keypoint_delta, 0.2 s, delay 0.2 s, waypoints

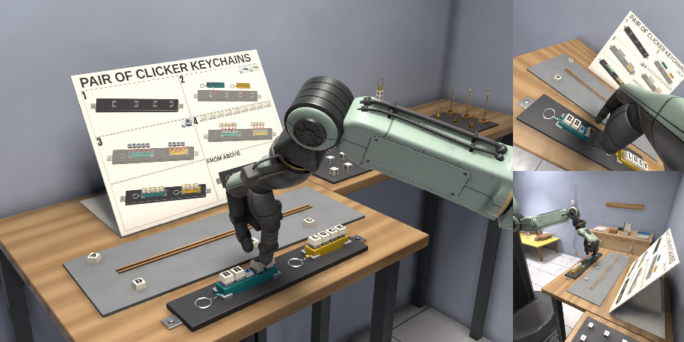R -2 423 738, 4 100 0, -57 2 82, 12, tips 19 34 149, 20 78 150, 8 52 89, -13 48 79. Base. Camera 486, 0 38 93, 100 0 0

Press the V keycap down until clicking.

R492500515498500504503500497t500500500i500500500m500500500r500500500 B500500500
